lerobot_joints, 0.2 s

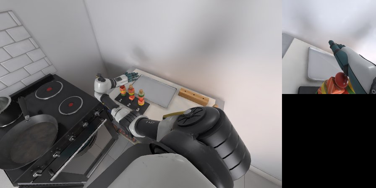R joints 35 -3 53 -67 -93 98, 536 -361 120, 2 -46 -89, -10 -88 46, 28, tips 55 104 74, 26 140 101, 4 154 101, -18 145 97, -40 123 85. Torso joints 451. Base. Head -43 50. Camera 44 -52 689, 47 -43 -77, -68 -73 0
{"j1.pos": 34.9, "j2.pos": -3.3, "j3.pos": 52.8, "j4.pos": -67.1, "j5.pos": -93.1, "j6.pos": 98.1, "grip.pos": 29, "thumb_x.pos": 55.4, "thumb_y.pos": 104.1, "thumb_z.pos": 74.3, "index_x.pos": 26.2, "index_y.pos": 140.5, "index_z.pos": 100.8, "middle_x.pos": 3.9, "middle_y.pos": 153.9, "middle_z.pos": 101.5, "ring_x.pos": -17.7, "ring_y.pos": 144.6, "ring_z.pos": 97.5, "little_x.pos": -39.9, "little_y.pos": 123.1, "little_z.pos": 85.0, "t1.pos": 451.2, "forward.pos": 0.0, "left.pos": 0.0, "turn_left.pos": 0.0, "pan.pos": -42.7, "tilt.pos": 50.4}

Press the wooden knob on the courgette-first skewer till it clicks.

{"j1.pos": 35.0, "j2.pos": -3.2, "j3.pos": 52.7, "j4.pos": -67.0, "j5.pos": -93.0, "j6.pos": 98.1, "grip.pos": 29, "thumb_x.pos": 55.3, "thumb_y.pos": 104.5, "thumb_z.pos": 74.3, "index_x.pos": 26.4, "index_y.pos": 143.4, "index_z.pos": 96.9, "middle_x.pos": 3.9, "middle_y.pos": 153.9, "middle_z.pos": 101.5, "ring_x.pos": -18.0, "ring_y.pos": 144.6, "ring_z.pos": 97.5, "little_x.pos": -40.1, "little_y.pos": 123.3, "little_z.pos": 84.7, "t1.pos": 450.5, "forward.pos": 0.0, "left.pos": 0.0, "turn_left.pos": 0.0, "pan.pos": -42.7, "tilt.pos": 50.4}
